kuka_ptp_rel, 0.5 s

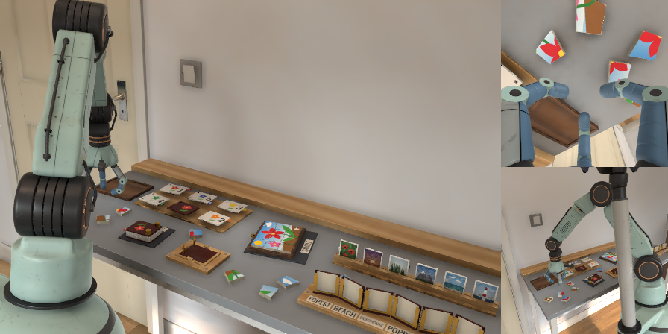R joints -36 21 110 -9 40 -63, 347 272 842, 0 1 -100, -27 96 1, 47, tips 0 -32 132, 27 16 133, -27 16 133. Torso joints 182. Base. Camera -587 -695 1427, 83 43 -36, 47 -88 3

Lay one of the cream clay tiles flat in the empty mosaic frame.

PTP_REL {A1 -6.12, A2 0.25, A3 4.02, A4 -2.59, A5 -3.50, A6 7.27}
GRIP(47.5)
